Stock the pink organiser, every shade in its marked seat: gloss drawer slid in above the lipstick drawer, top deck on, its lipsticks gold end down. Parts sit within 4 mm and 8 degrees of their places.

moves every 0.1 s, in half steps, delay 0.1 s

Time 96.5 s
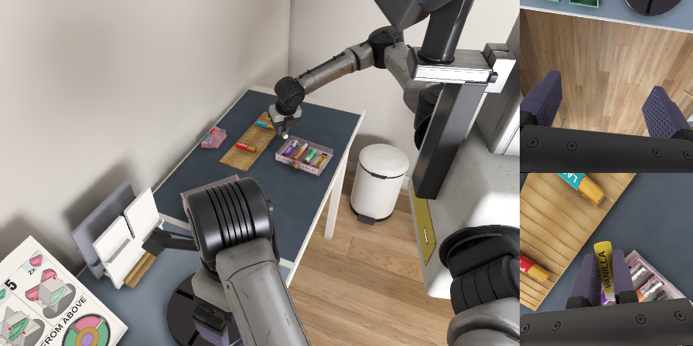C543 R515693513491596528595500531017e594626525 L489620314498600501547500588094e526596244

R536500472500538500500
R538500472500538500500
R540500472500536500500
R540500470500536500500
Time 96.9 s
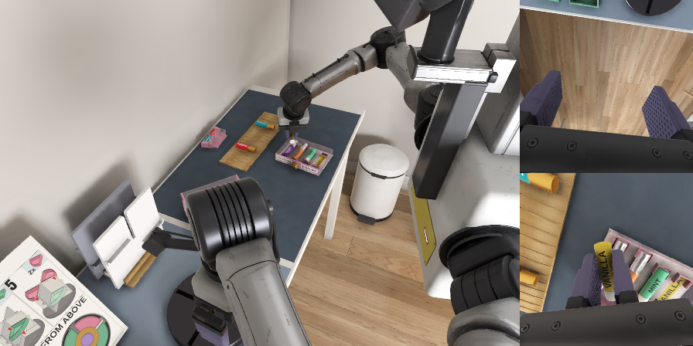C543 R523693507499596529600500503017e595626525 L489620314498600500547500588094e526596244

R542502467498536500500
R545504467498536498500
R549504464500536498500
R552506460500536500500
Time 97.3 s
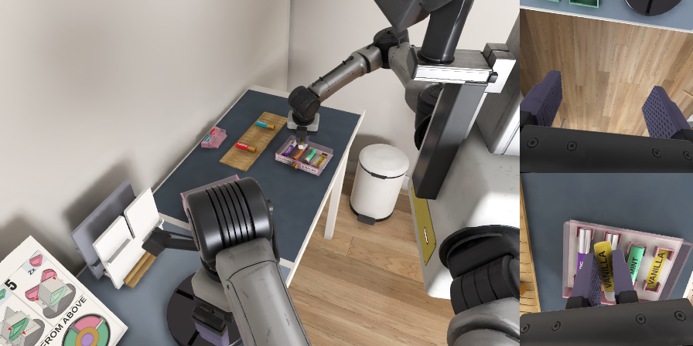C543 R533694499507596528597500476017e598626525 L489620314498600501547500588094e526596244

R554508457500534500500
R552508460500532500500
R542506467500524498500
R529504479500516498500
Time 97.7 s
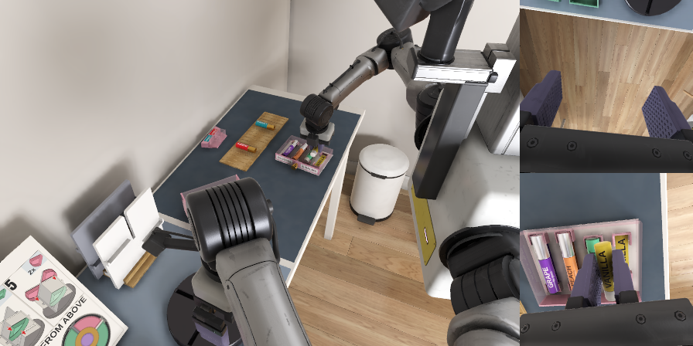C543 R545695490513596526588500453017e601626525 L489620314498600500547500588094e526596244

R515502490
R504500497498502500500
hold
R498500500
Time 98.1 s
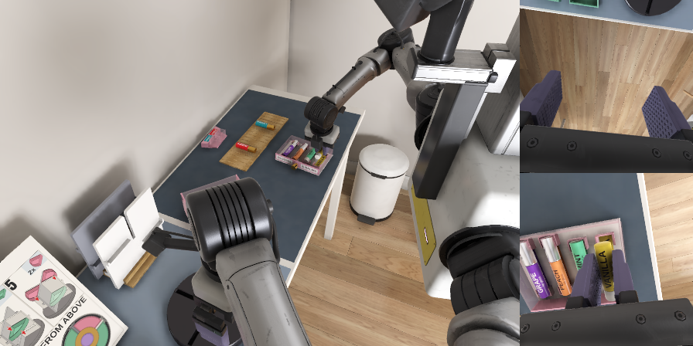C543 R547696488515596524586499448017e602626525 L489620314498600500547500588094e526596244

R500502500
R500508500
R500516500
R500522500
